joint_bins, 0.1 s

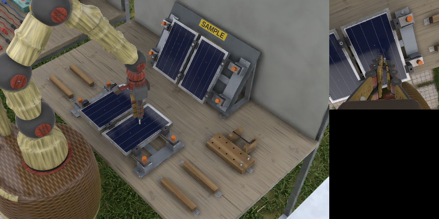R joints 6 -6 40 114 -1 32 10, 425 -45 182, 0 -1 -100, -27 -96 1, 5. Torso joints 319. Base. Camera -280 -1014 1475, 45 52 -73, 75 -66 0

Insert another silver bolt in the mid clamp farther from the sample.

116 120 129 138 128 123 144 0 128 128 128 128
